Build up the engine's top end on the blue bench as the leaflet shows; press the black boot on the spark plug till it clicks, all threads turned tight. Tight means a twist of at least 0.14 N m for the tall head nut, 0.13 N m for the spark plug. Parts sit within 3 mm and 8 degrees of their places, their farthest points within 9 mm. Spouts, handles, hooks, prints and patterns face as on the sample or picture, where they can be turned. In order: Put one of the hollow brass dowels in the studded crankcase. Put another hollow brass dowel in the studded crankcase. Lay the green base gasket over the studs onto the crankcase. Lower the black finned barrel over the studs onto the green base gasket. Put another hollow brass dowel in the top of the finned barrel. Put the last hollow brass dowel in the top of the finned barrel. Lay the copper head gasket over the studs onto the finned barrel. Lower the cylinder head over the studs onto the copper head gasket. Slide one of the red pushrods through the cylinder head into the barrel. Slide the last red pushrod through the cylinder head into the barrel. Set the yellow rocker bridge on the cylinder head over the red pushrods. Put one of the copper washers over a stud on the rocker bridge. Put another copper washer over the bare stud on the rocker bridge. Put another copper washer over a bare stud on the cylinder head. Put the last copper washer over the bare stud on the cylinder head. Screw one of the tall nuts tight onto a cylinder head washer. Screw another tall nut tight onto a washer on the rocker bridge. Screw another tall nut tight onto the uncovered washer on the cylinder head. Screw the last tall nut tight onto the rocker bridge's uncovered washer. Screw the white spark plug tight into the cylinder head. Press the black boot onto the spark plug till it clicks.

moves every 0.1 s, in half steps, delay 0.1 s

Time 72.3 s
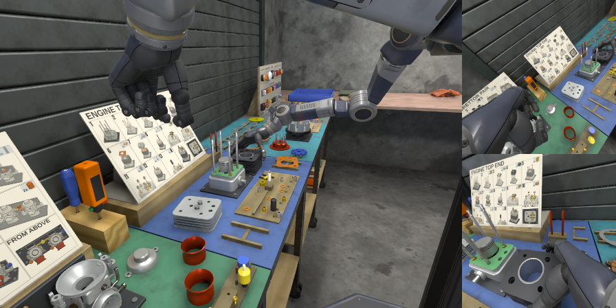C522 R514597496473571435407500538096t513477617i521616619m504615620r488616616l472614595e623549491 L479521339512598513572500431008t517469606i518437607m507456574r490460566l478461559e558495285

Rt500517506i500485504m500486503r500486502
Rt501516504i500483503m501485502r500483502
Rt499515503i500481502m501484501r500482502
Ri500483502r500482501
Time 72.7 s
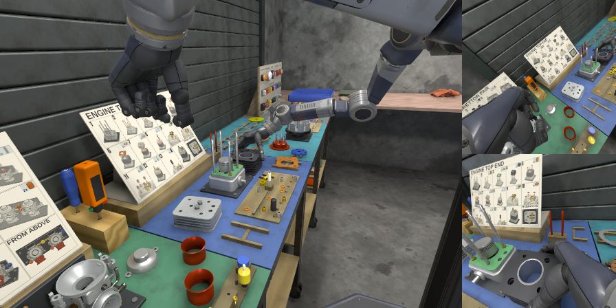C522 R513597496473571435408500538096t509483620i521601624m504601625r488600621l472614595e623549491 L479521339512598513572500431008t517469606i518437607m507456574r490460566l478461559e558495285

Rt498515503i500486502m500489500r499482501
R503500499
hold
hold
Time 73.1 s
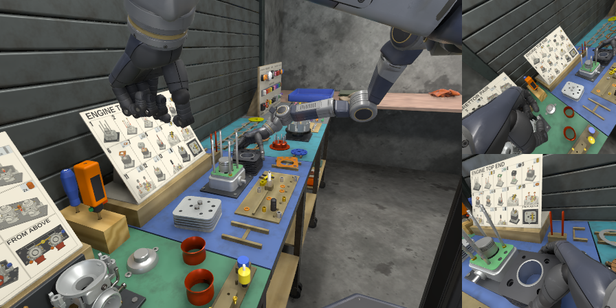C522 R514597496473571435407499538096t509484620i521599625m504599625r487598621l472614595e623549491 L479521339512598513572500431008t517469606i518437607m507456574r490460566l478461559e558495285

R502482501e502492514
R502458501
R499426502
R503400504
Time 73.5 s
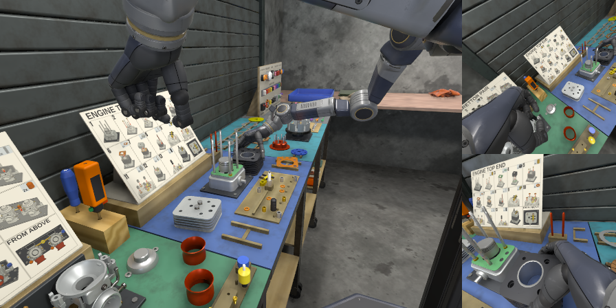C522 R514594495473571435407500538096t507484620i521598625m503599625r486598621l472614595e624549492 L479521339512598513572500431008t517469606i518437607m507456574r490460566l478461559e558495285

R505382503e510474534
R504378502500502500500e506468538
R501382498e500466538
R498388495e493464537
